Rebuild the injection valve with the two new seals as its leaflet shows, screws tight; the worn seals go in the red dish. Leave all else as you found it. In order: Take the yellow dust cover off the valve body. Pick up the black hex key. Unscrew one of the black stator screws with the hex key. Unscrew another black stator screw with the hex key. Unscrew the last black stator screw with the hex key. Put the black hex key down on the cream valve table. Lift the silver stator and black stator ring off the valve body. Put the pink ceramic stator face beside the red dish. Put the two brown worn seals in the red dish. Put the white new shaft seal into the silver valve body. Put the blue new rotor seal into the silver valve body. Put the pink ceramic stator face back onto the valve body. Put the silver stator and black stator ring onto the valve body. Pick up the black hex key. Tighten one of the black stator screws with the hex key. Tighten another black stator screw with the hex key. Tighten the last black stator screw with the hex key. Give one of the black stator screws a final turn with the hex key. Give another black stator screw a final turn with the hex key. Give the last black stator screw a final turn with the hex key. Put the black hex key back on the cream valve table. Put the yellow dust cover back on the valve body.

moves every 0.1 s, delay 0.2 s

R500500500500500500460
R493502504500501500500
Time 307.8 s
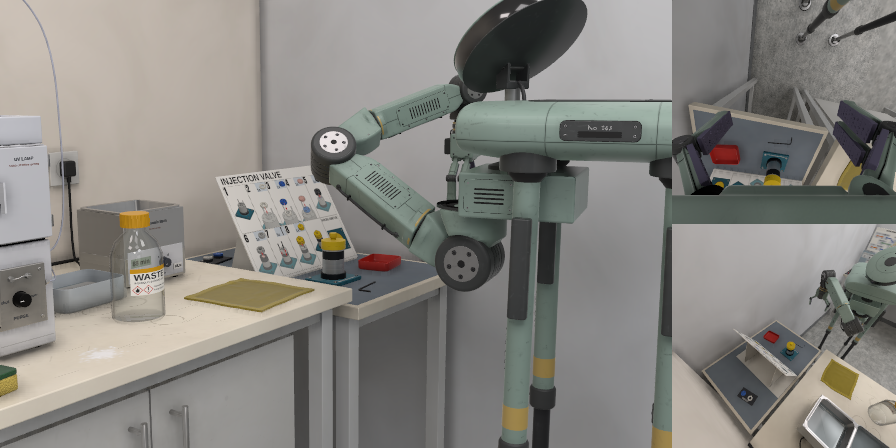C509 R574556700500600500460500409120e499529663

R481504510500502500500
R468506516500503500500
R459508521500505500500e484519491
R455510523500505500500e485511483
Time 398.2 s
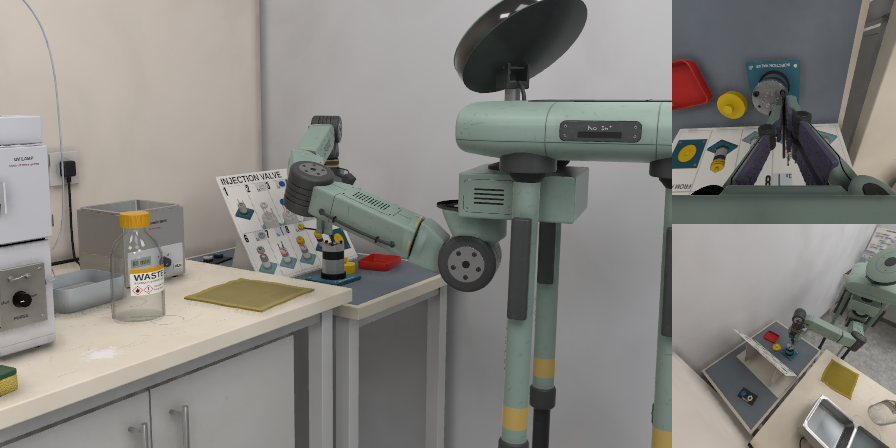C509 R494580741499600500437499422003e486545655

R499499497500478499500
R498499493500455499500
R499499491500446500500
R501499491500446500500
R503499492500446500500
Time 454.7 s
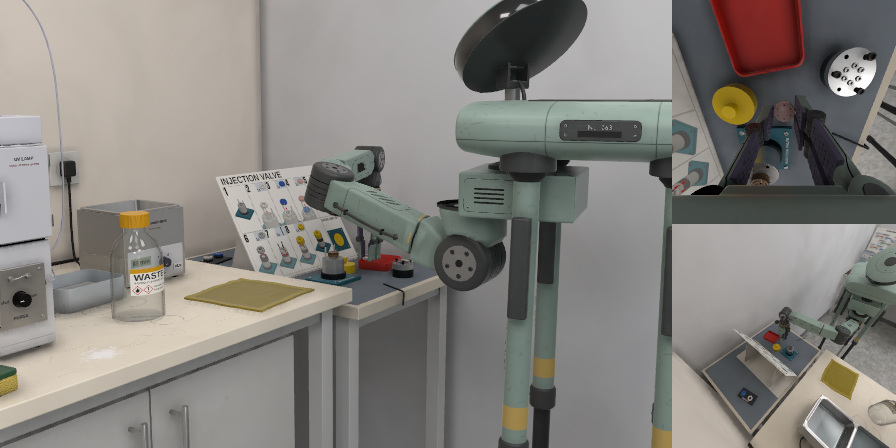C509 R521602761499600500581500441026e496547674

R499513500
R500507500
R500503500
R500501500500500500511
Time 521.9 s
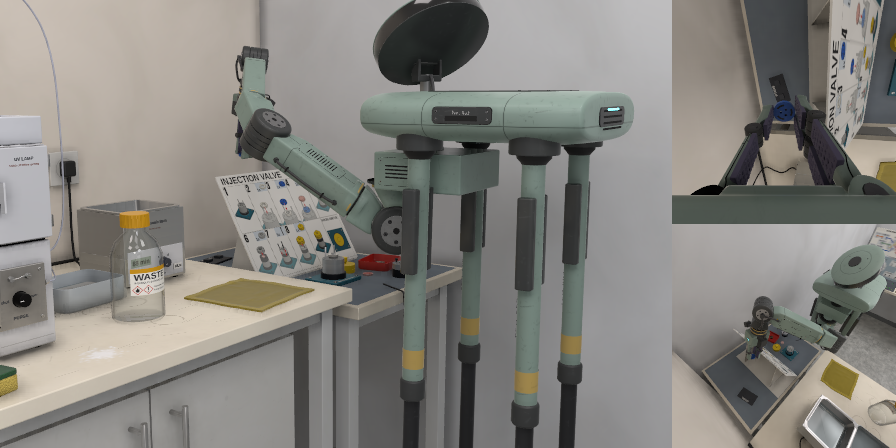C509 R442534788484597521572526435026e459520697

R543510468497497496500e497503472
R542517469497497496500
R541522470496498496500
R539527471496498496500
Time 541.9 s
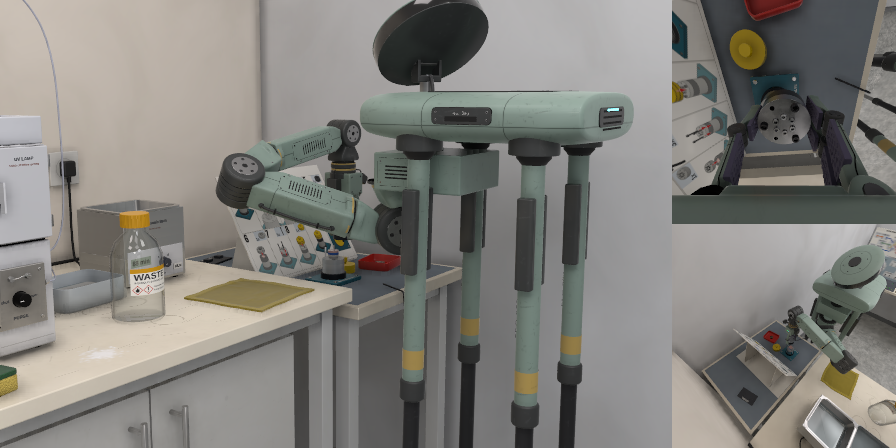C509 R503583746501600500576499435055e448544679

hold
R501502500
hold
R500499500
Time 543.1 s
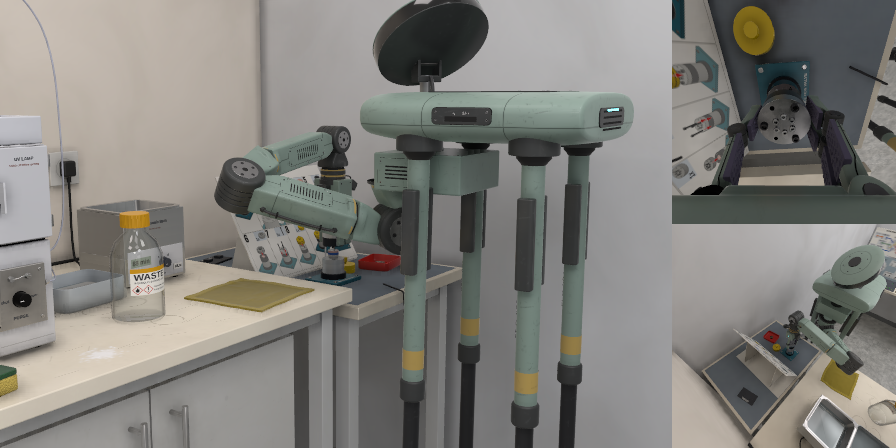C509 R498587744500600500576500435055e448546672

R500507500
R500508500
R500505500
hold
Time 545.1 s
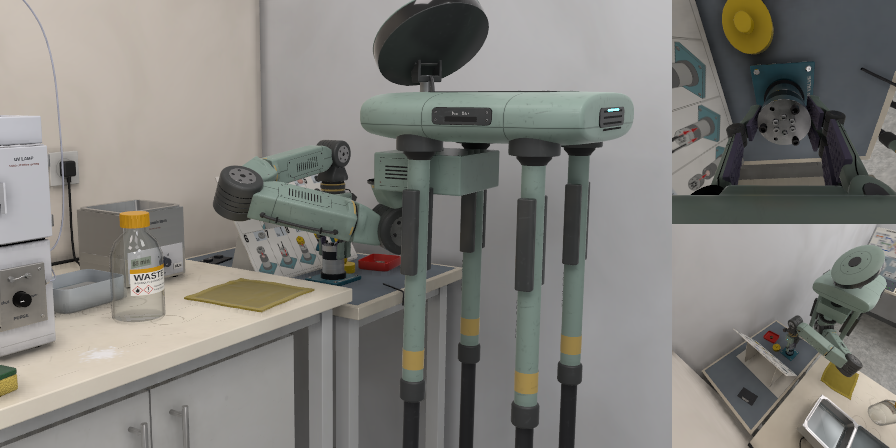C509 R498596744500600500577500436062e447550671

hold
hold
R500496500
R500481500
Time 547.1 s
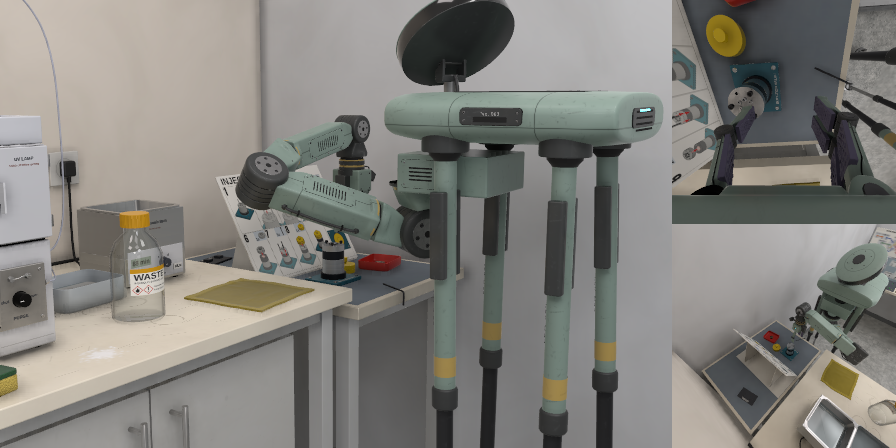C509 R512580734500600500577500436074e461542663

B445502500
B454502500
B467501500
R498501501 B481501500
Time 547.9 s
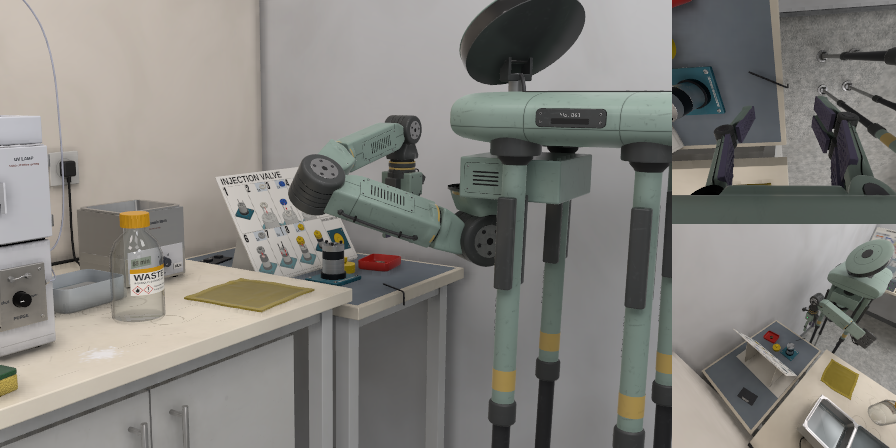C509 R538579715500600500577500436074e490542642

hold
hold
hold
hold
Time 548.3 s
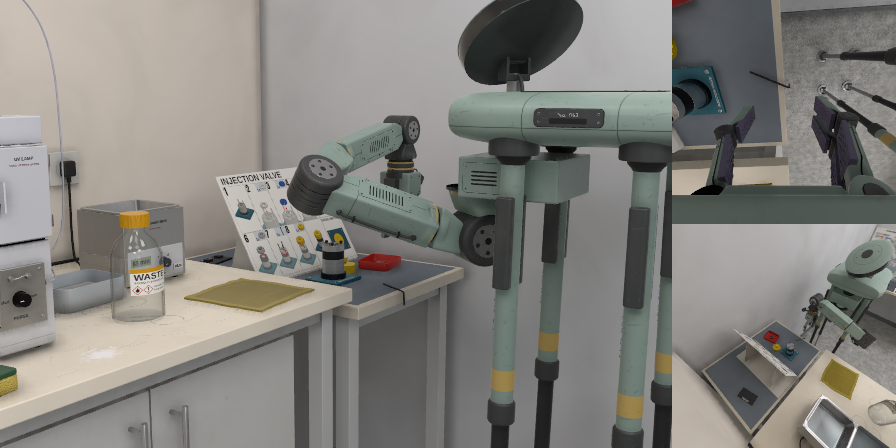C509 R538580715500600500577500436074e490542642

hold
R500505501500512500460e500500499
R500511501500525500460e499503500
R501516501500537500460e499504499
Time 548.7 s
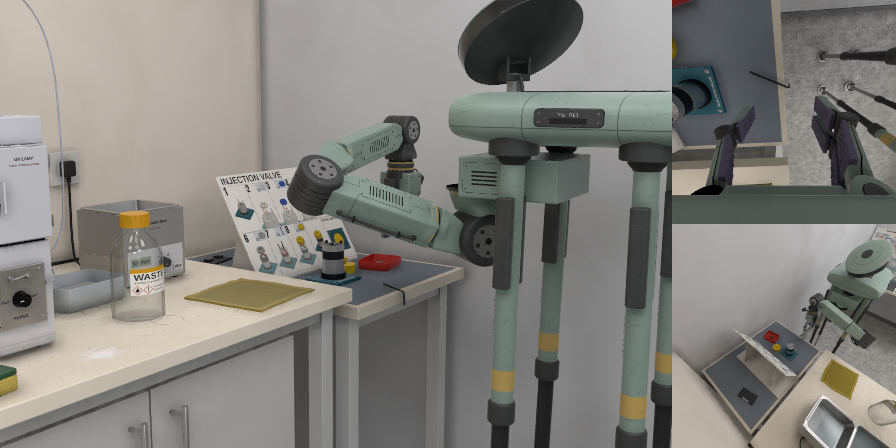C509 R538580715500600500576500435074e490542642

R501519502500544500460e496510502
R500520502500548500460e496512504
R501520502501549500468e497511502
R501520501501548500500e496514501
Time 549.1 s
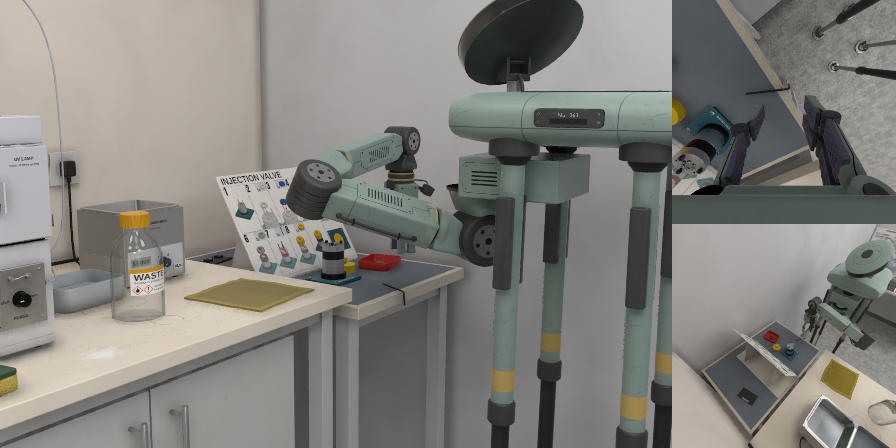C509 R538587716500600499528500404046e489544643

R501520501500548500500e497509500
R500520502500549500500e496514503
R500519502500548500500e495519506
R501517501500541500500e497510501
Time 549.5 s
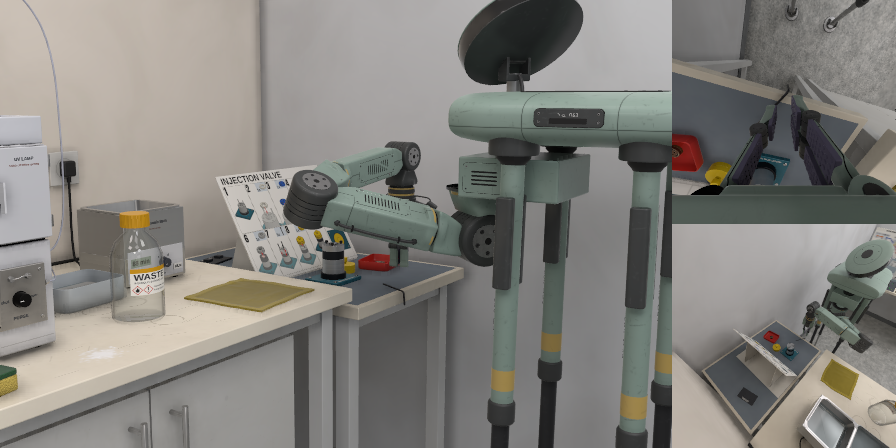C509 R539596716500600500457500410018e487549644

R501513501500532500500e499504500
R500508501500520500500
R500505501500511500500
R500502500500505500500
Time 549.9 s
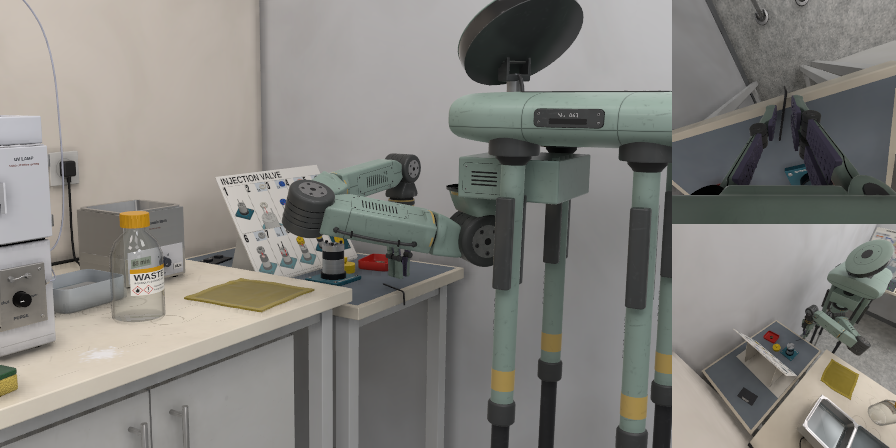C509 R539603717500600500416500446018e486554645

hold
hold
hold
hold
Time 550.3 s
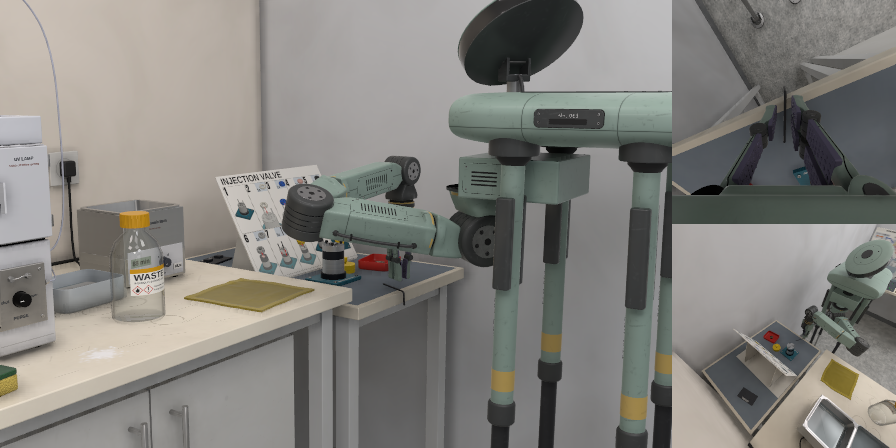C509 R539603717500600500413500452018e486556645

hold
hold
R500512500
R500523499
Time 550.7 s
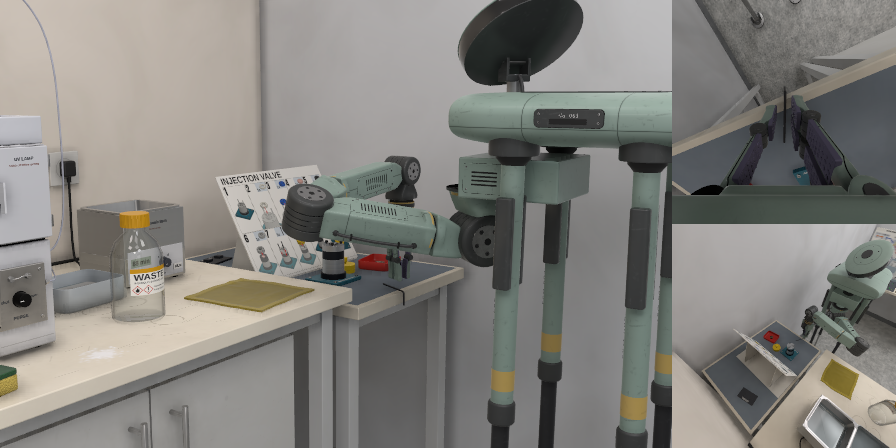C509 R539603717500600500413500451018e486556645

R500522499
R500512500501501500500
R500505500
R500502500500500500500
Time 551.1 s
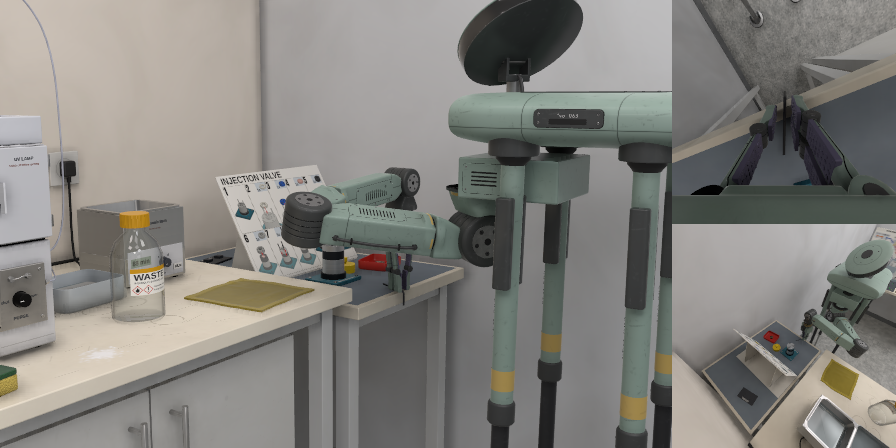C509 R539611717500600500412500452018e485560645

hold
R500502500500500500482
hold
hold
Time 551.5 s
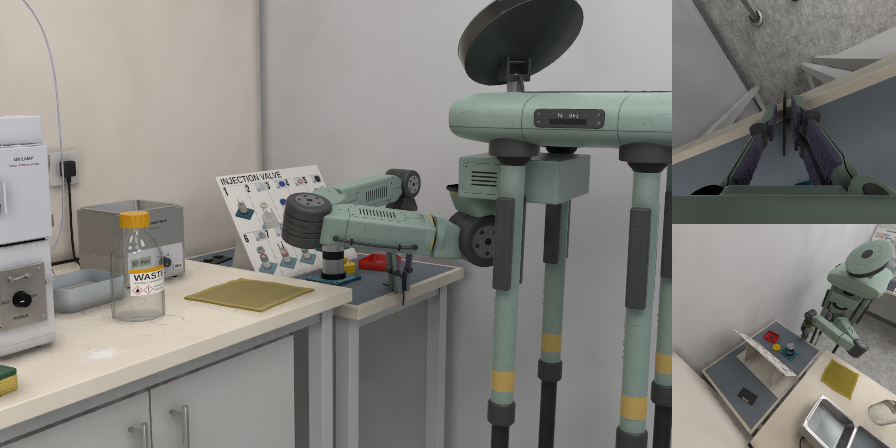C509 R539611717500600500412500452018e485560645

hold
hold
hold
hold
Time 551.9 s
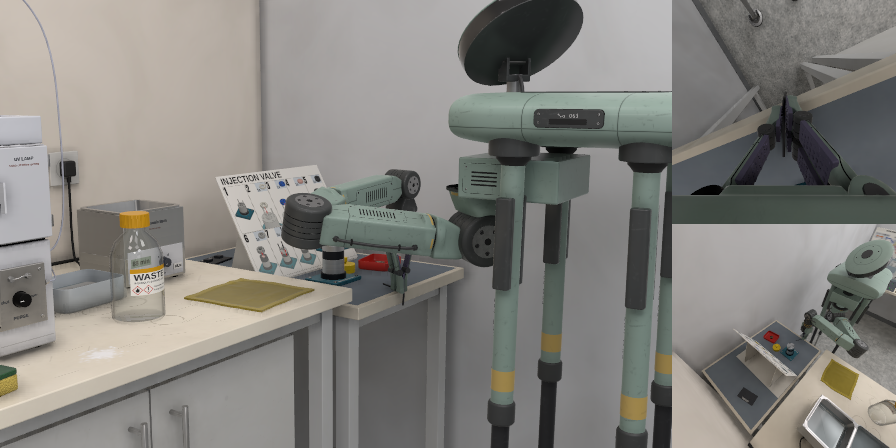C509 R539611717500600500412500452004e485560645

hold
hold
hold
R500490500
R500479500
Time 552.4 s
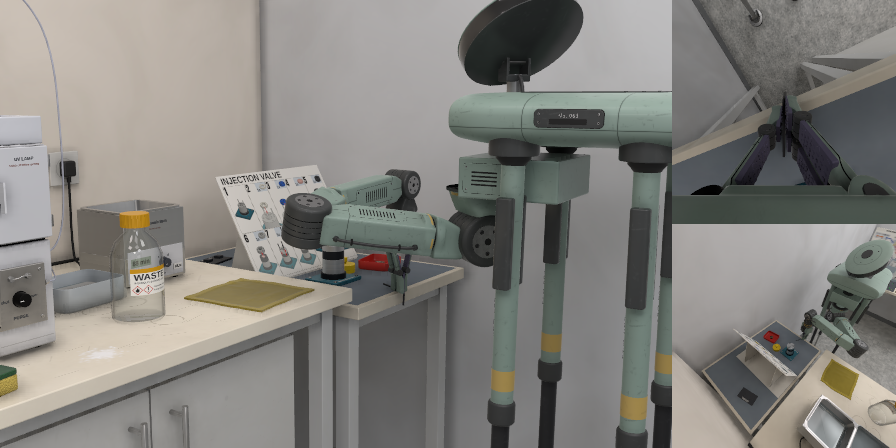C509 R539611717500600500412500452003e485560645

R500473500
R498475503
R486485517
R475496529498500499500e498496516
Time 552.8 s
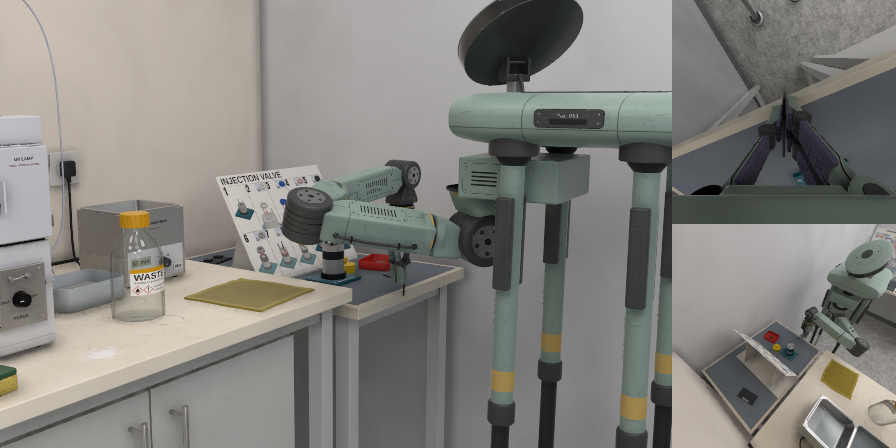C509 R539603717500600500412500452003e486556645

R479505525492500496500e500486520
R490509513485500492500e501484525
R496511507482500490500e501489529
R497511506482500490500e502488528
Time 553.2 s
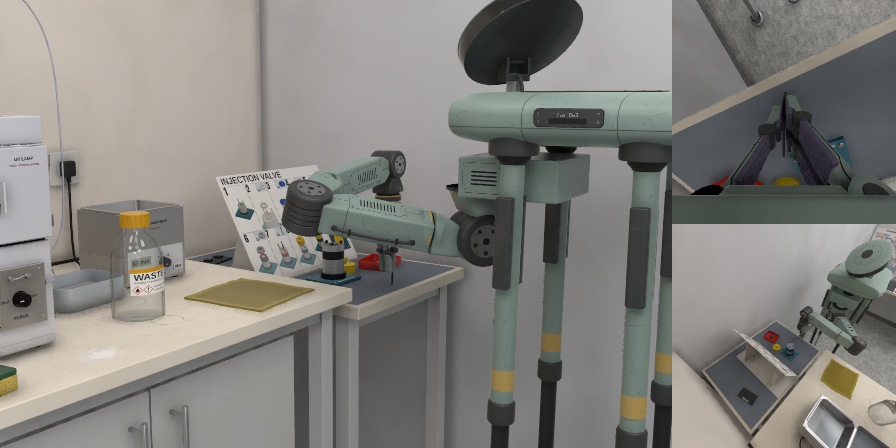C509 R531602726505600492412500452003e486551654

R498507504489500494500e503488518
R499503501497500499510
hold
R500501500
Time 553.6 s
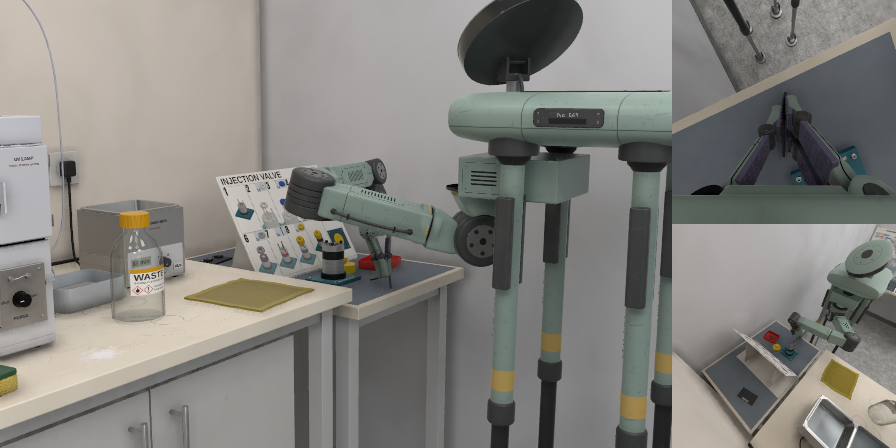C509 R530605728516594471412500452003e486548662

R500502500
R500503500
R500503500500500500492
hold
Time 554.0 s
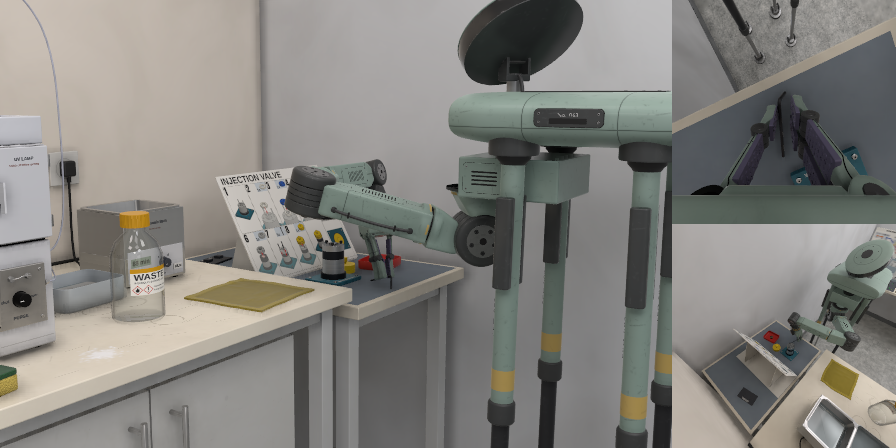C509 R530606728515595472412500452016e486548662

hold
R500500500500500500488
hold
hold
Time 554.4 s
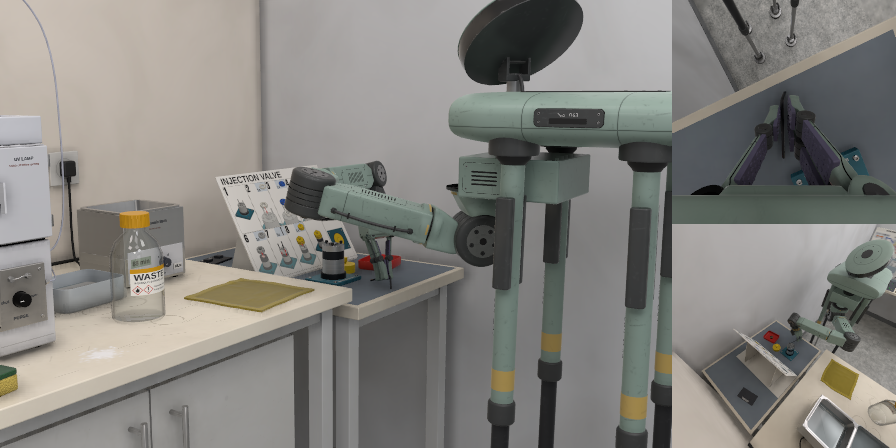C509 R530607728515595472412500452006e486548662

hold
hold
hold
hold
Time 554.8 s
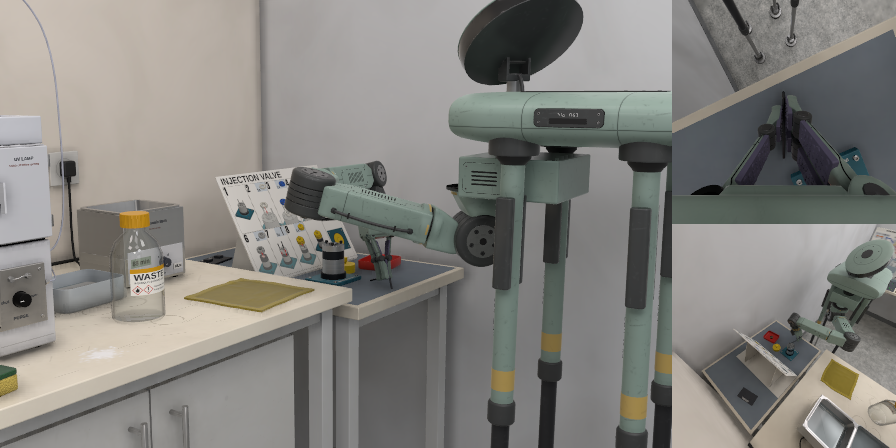C509 R530607728515595472412500452003e486548662

hold
R500488501516500509500
R499476503529497517500
R497473502522480515500
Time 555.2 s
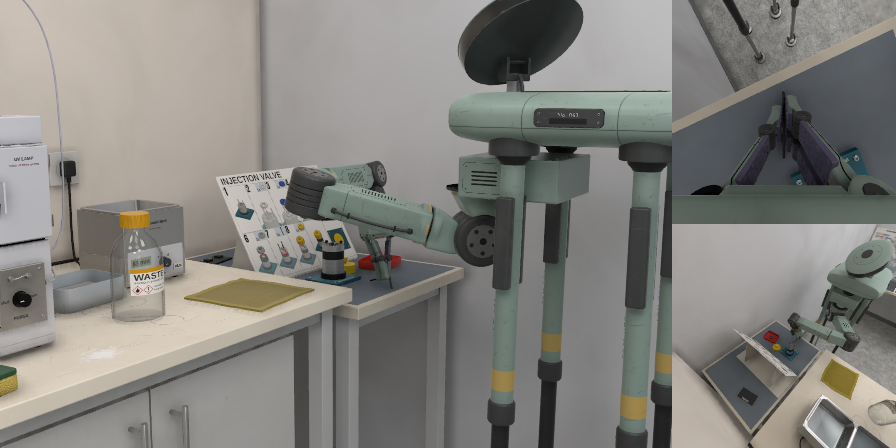C509 R530606728514595474412500452003e486548662

R495477502508461505500e508484483
R494480504501452500500e505488497
R494479503500450499500e503492500
R495478502500451500500e503491500
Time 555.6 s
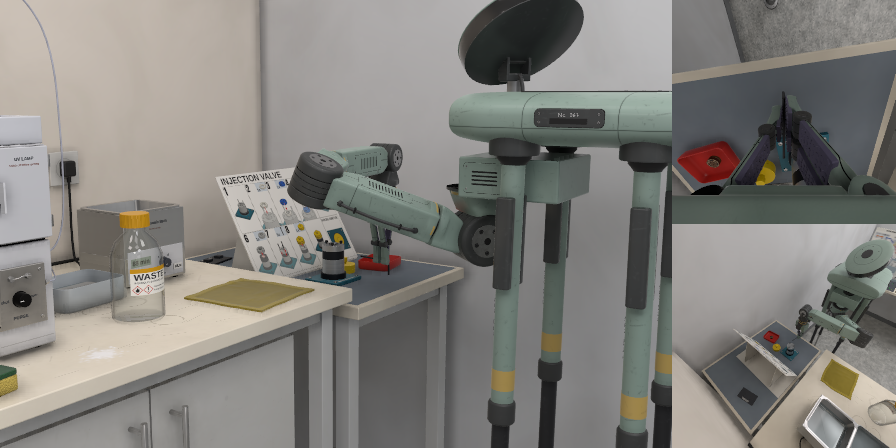C509 R529596729500600500437500422003e489540648

R494479502500450500500e502495501
R494480502500450500500e505490500
R493481503500451500500e503493501
R489483505500451500500e503493502
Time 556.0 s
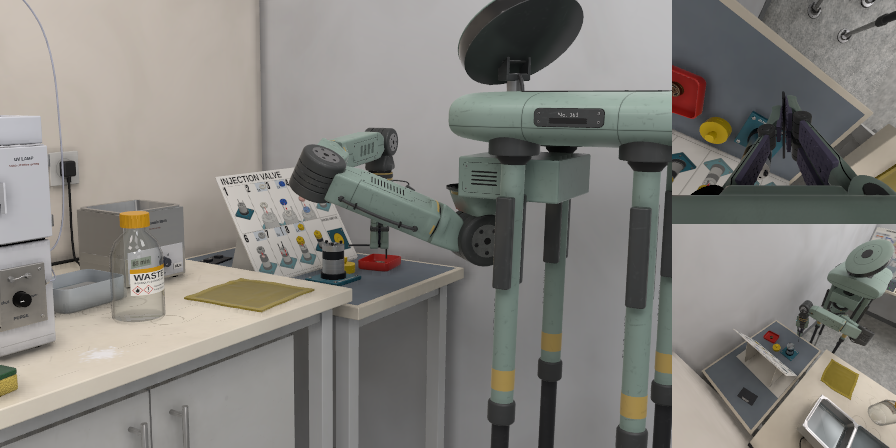C509 R526586730500600500506500400003e491537648

R485489507500452499500e501497503
R483491507500452500500e502495502
R482490507500451500500e501497504
R482489508500450500500e503493503
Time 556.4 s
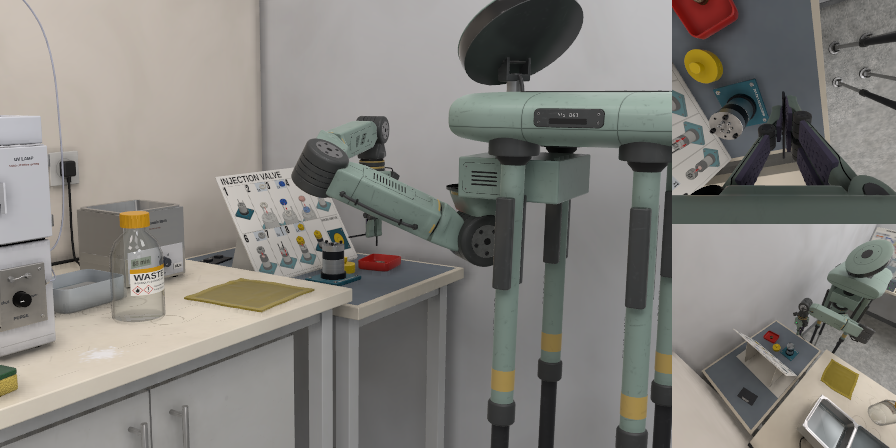C509 R521580733501600500571500429003e492534648

R482490508500450500500e502495505
R482491508500451501500e502495505
R482492508500451501500e500498506
R481493508500451500500e501496505
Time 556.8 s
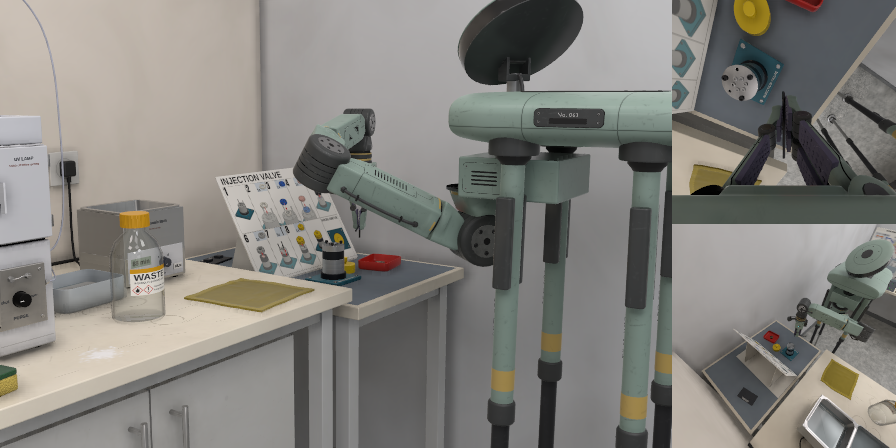C509 R513575736501600500600499496003e493532650

R481495508500453500500e500499506
R484496507500460501500e501498505
R488497505500468501500e500500504
R493498503500479500500e498504504
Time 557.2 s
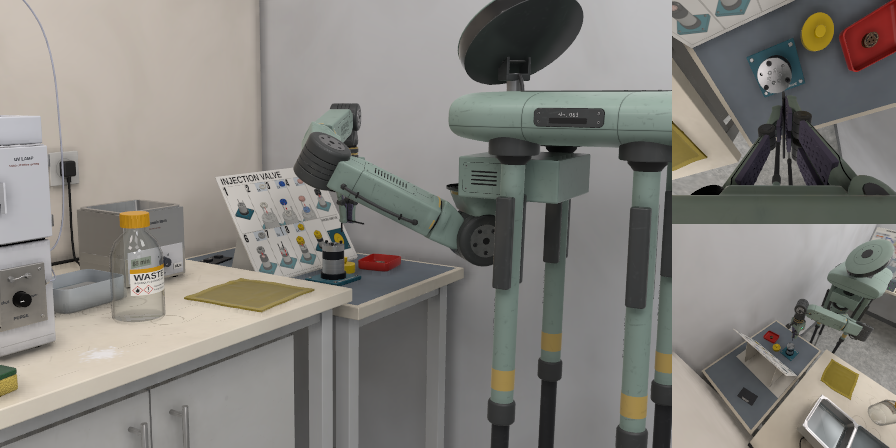C509 R505573740500600500578500562003e493531652

R496500502500488500500e496507503
hold
hold
R500500500500500500500
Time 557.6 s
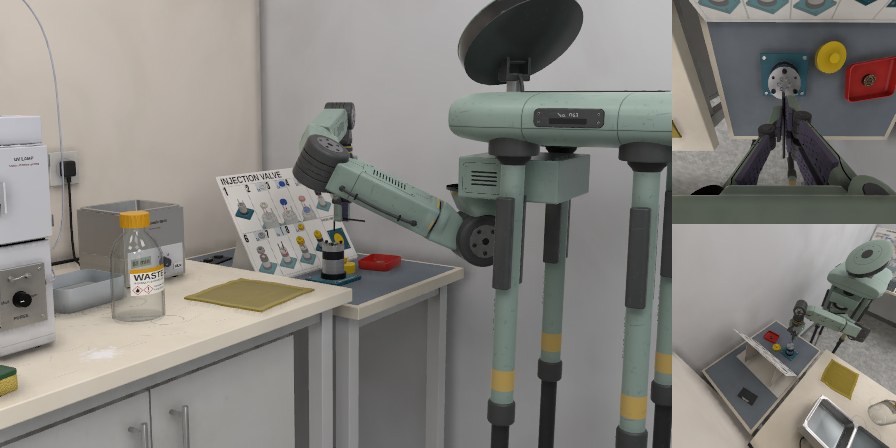C509 R502572741500600500558500581003e492532654

hold
hold
hold
R502502503500490500500
R504504506500478500500
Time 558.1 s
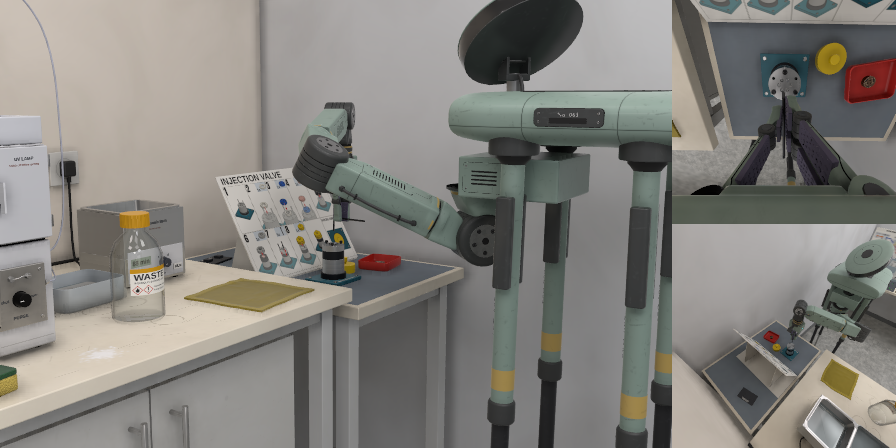C509 R502572741500600500558500581003e492532654

R506505508500468500500e500500507
R507506510501461500500e499502509
R506507511500460500500e497506511
R507507510500459500500e498503511
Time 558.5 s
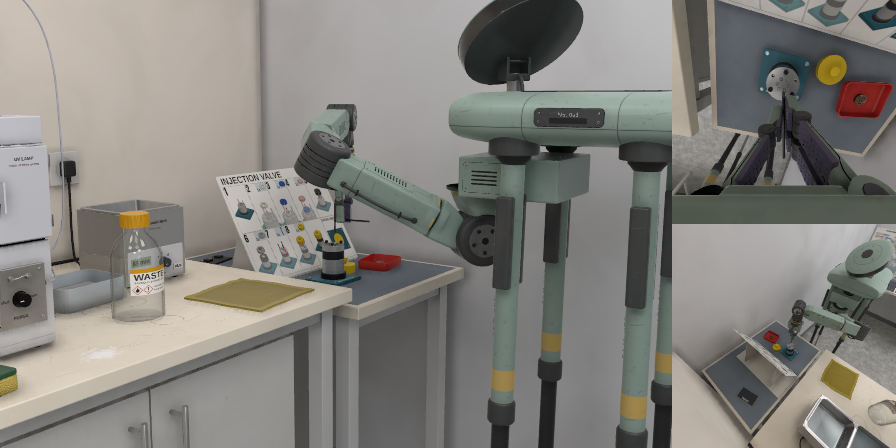C509 R504574743500600500532500595003e493531656

R506506509500466500500e501498507
R504505506500475500500e500501505
R502505503500487500500e496509504
R501505501e494512503
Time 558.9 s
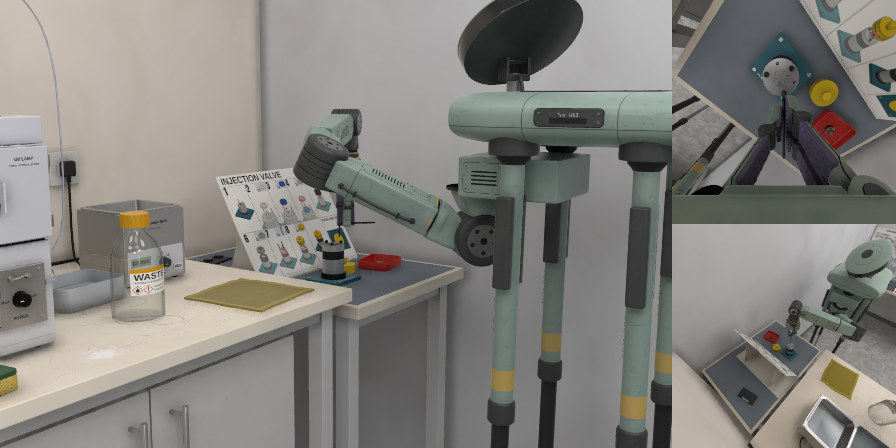C509 R506577748500600500477500597003e493531660

R500502500500499500500e496508501
hold
hold
hold
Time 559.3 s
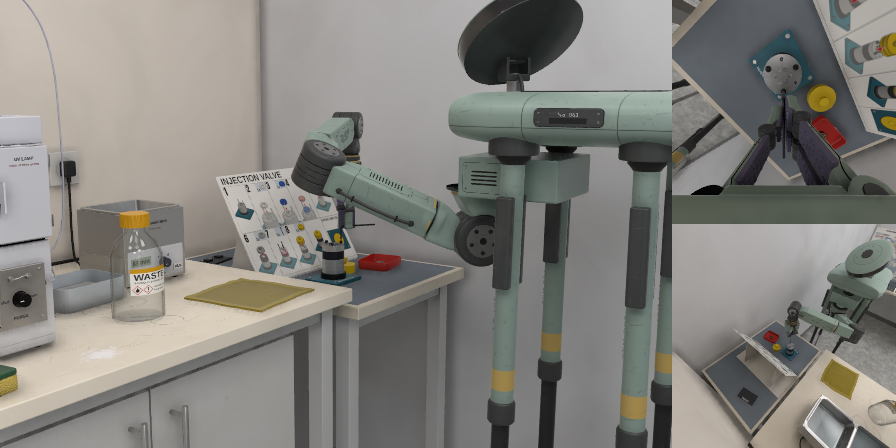C509 R507578748500600500465500594003e491535661

R500501500
R500502500
R500504500
R500505500
R500504500
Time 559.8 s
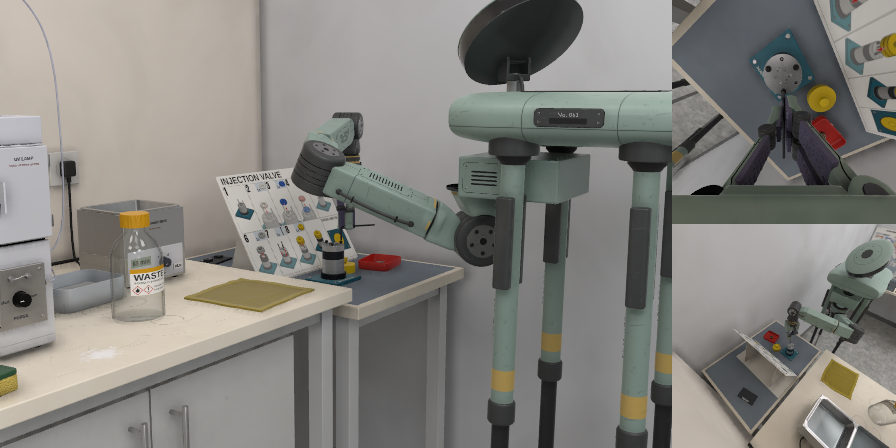C509 R507579748500600500465500594003e491535661

hold
R500501500
hold
R500501500500504500500
R501500497500524500500
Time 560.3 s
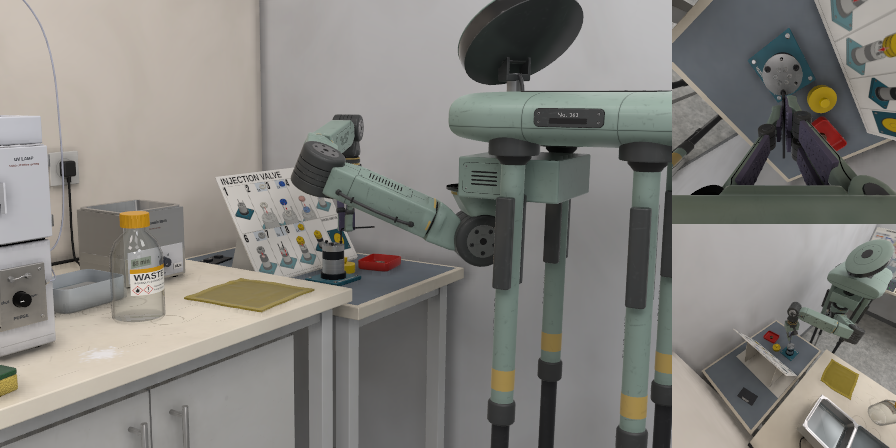C509 R507580748500600500465500594003e491536661

R501500493500545500500
R500499491500555499500
R498499491500556499500e496511494
R497500492500557500500e499503493
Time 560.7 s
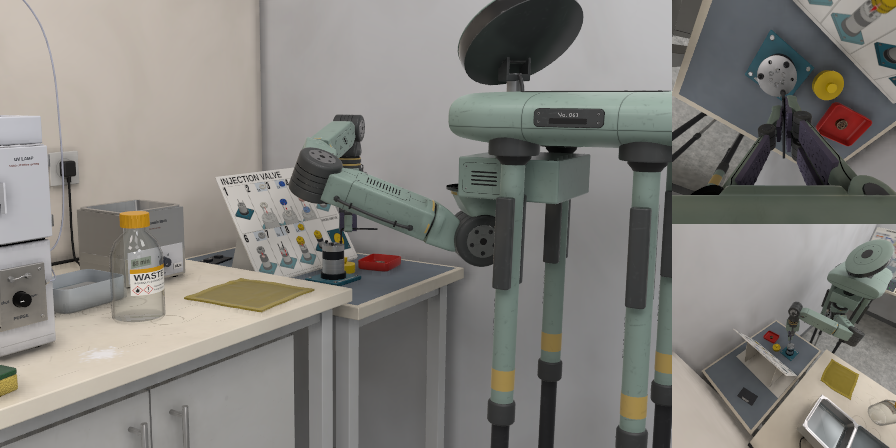C509 R507580747500600500509500600003e489539661

R495500493500557501500e501497492
R494500494500558501500e500501495
R493500496500557500500e500500495
R492500497500558500500e501498496
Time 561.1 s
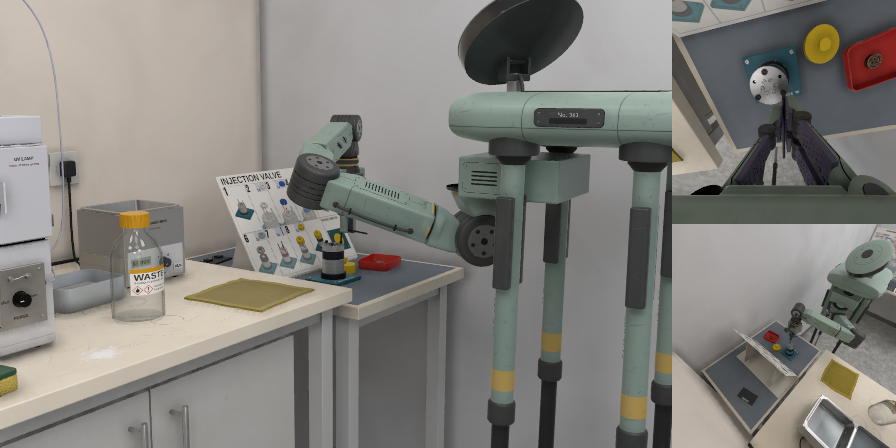C509 R506580743500600500580500560003e488542658

R491500499500557500500e501498498
R491500501500557501500e500500500
R492500503500557501500e500500502
R493500504500557500500e500499503
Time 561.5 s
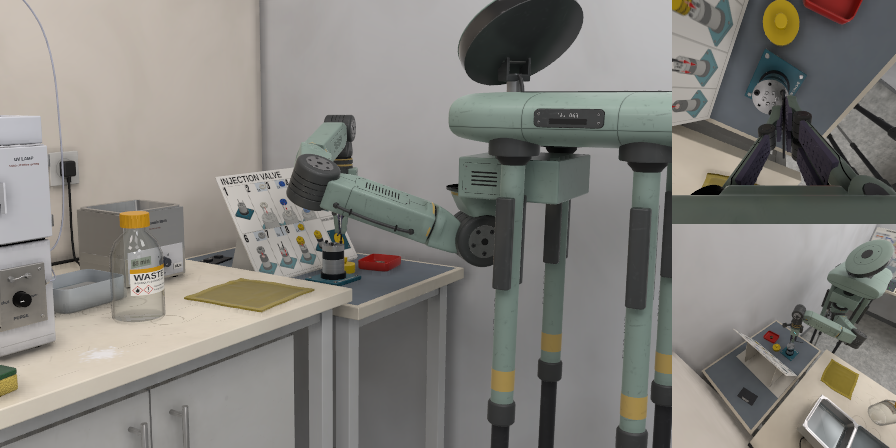C509 R502580742501600500598499479003e488542656

R494500506501557500500e500499504
R495500507501557500500e499503506
R496500508501558500500e500500507
R498500509500558500500e499503509
